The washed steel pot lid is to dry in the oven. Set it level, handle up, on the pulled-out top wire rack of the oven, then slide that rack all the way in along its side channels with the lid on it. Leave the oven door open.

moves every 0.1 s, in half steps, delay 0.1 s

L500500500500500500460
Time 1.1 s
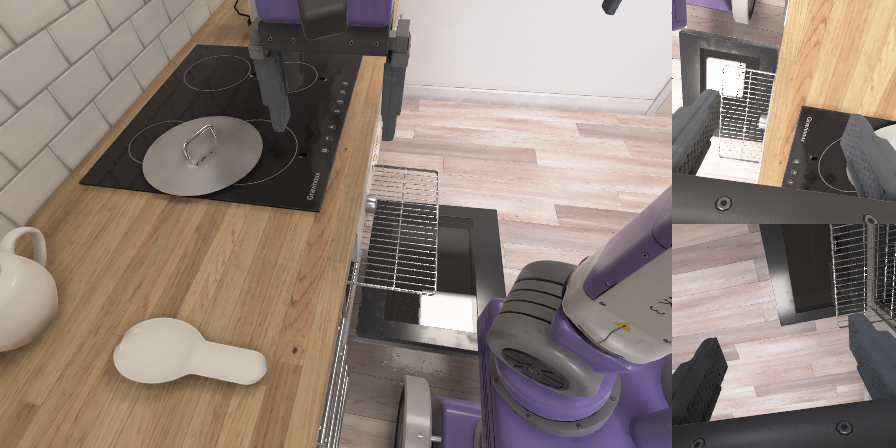C552 R606553378500600500402500519094e631532318 L499551320500600500402500519094e554516275

L491508511500502503460
L477520525502504507460
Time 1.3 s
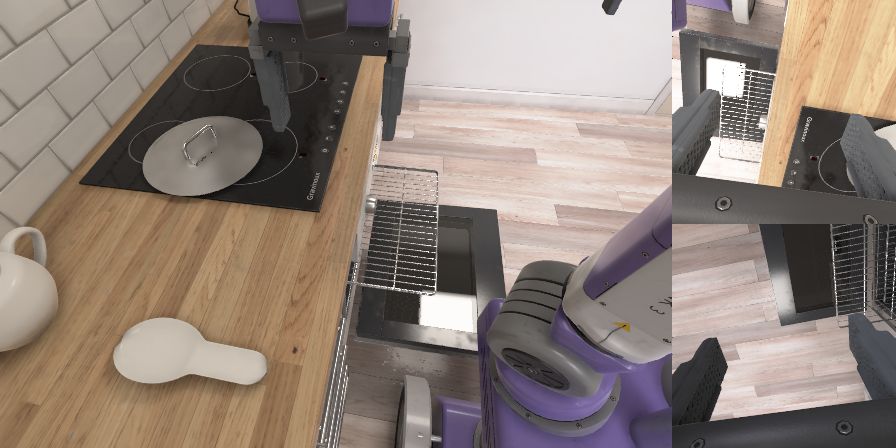C552 R606553378500600500402500519094e631532318 L499551320500600500402500520094e554516275

L461534543505506509500
L449546557507508513460
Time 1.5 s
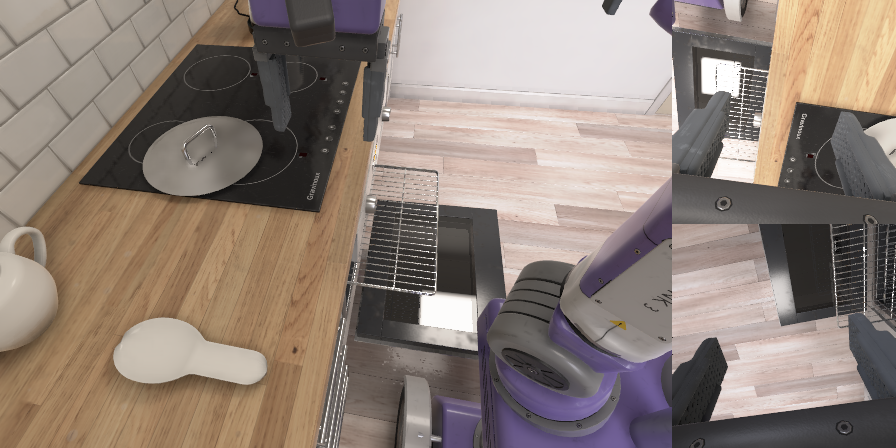C552 R606553378500600500402500519094e631532318 L496554324497600501402497521071e553516275

L440554565509510518466
L436556570508510519500
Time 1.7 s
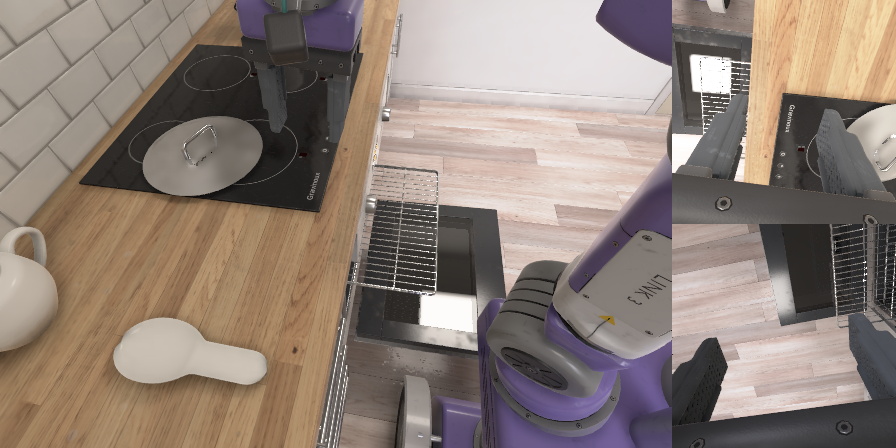C552 R606553378500600500402500519094e631532318 L490559331492600504403491524054e550516278

L434556573508510519500
L436556574509512520500
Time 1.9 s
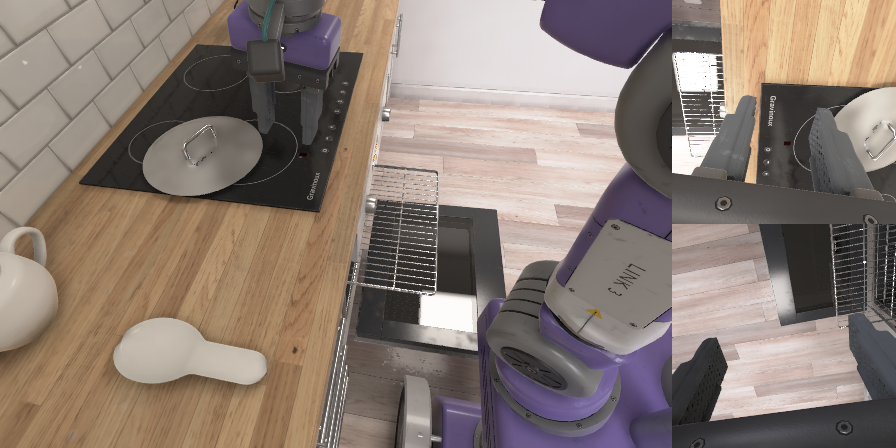C552 R606553378500600500402500519094e631532318 L483565338485599507405484528036e546516280

L436556574509512520500
L436556574509510520500
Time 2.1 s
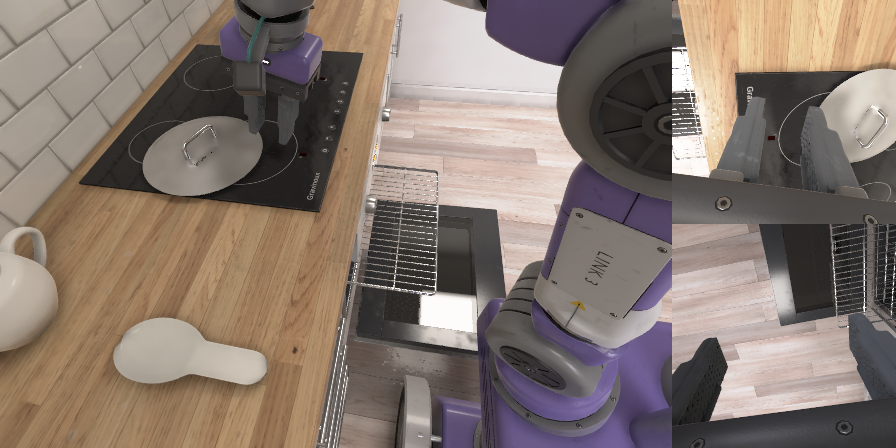C552 R606553378500600500402500519094e631532318 L477571346479597511408476531030e541516284

L434556573509510520500
L434556573509510520500
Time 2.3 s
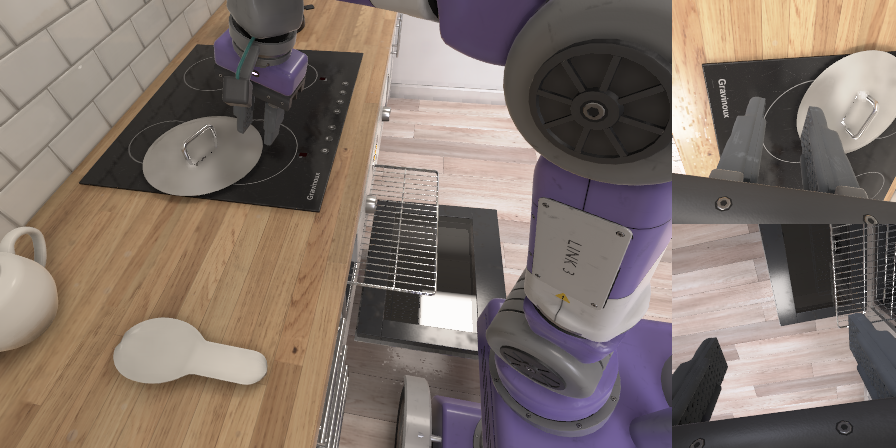C552 R606553378500600500402500519094e631532318 L470578354473595515411469534030e537518288

L434556573509512520500
L436554574509512520500
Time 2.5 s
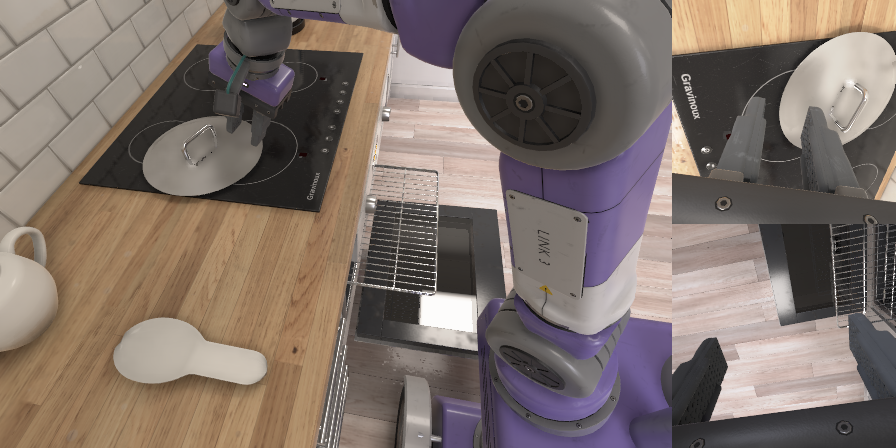C552 R606553378500600500402500519094e631532318 L463584362467592519415462536030e532519293

L434554573509510520500
L434556573511510519500
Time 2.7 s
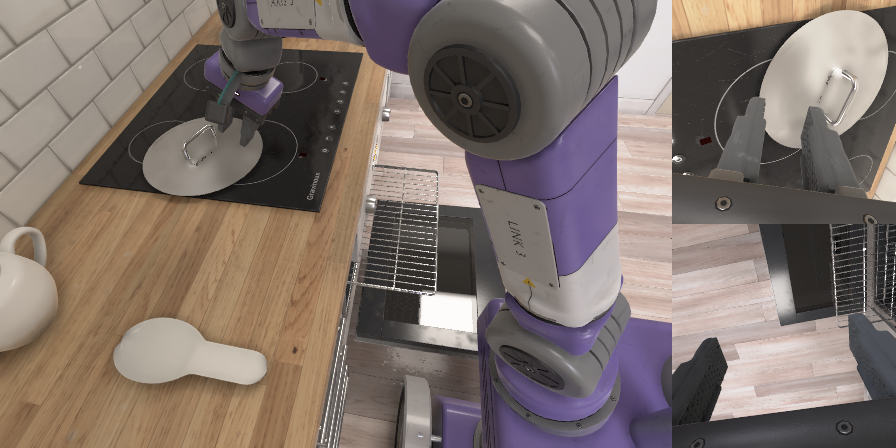C552 R606553378500600500402500519094e631532318 L456590370461589524420455539030e527522298

L438554571509510518500
L441550568508510519500
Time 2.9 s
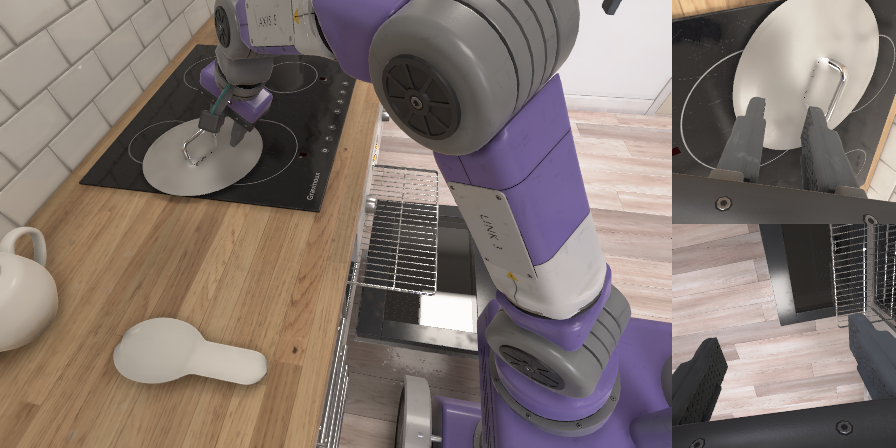C552 R606553378500600500402500519094e631532318 L449596378457586528424449540030e521526304

L450542560507510516500
L461532546506508512500
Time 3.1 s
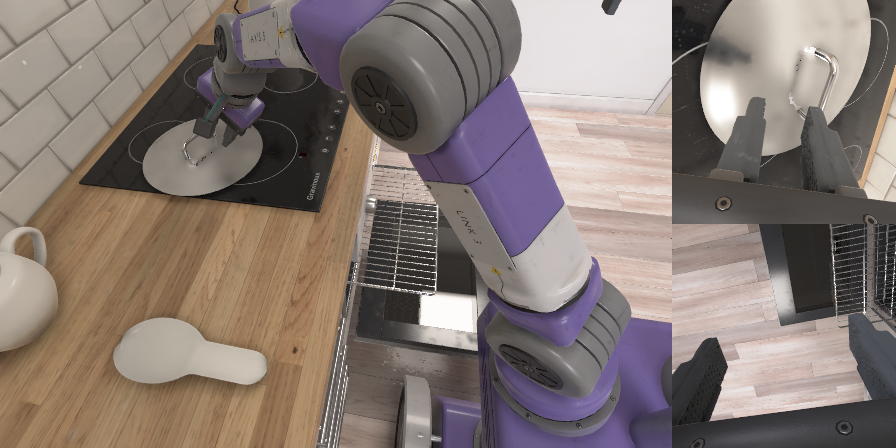C552 R606553378500600500402500519094e631532318 L443601385453582532429443541030e517530309

L474520526504504508500
hold
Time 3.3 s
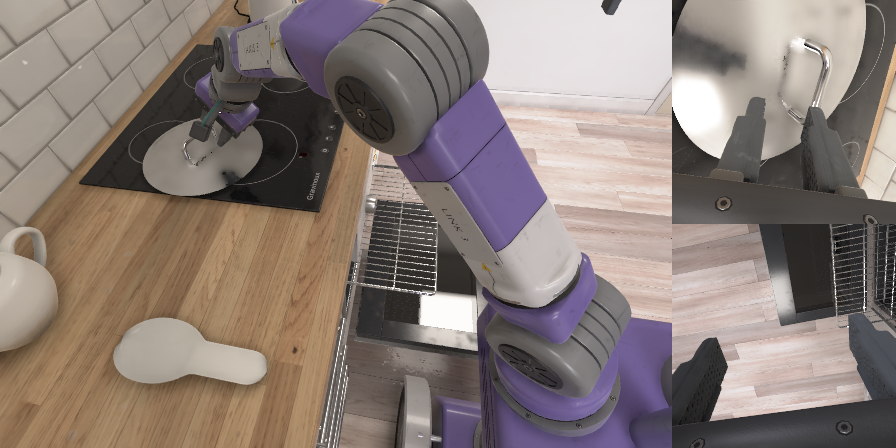C552 R606553378500600500402500519094e631532318 L439604390451580534432440542030e514534313

L496500502
hold
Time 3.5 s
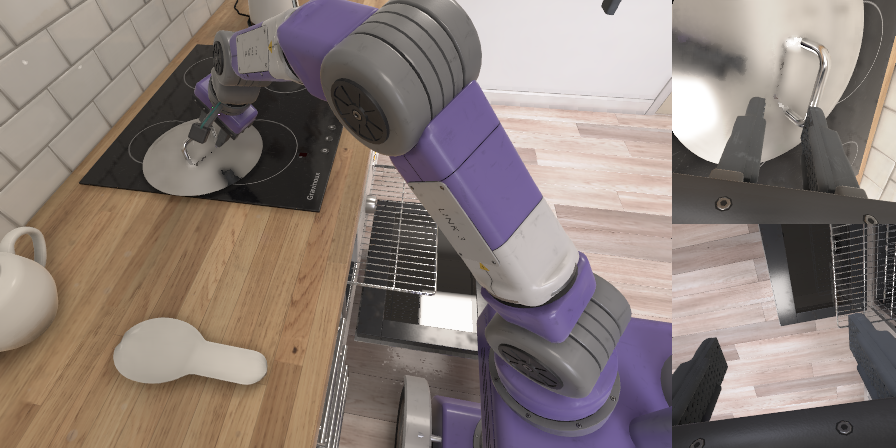C552 R606553378500600500402500519094e631532318 L439605390450579535433439542030e513535314

L500500500
hold
L496500502500500500497
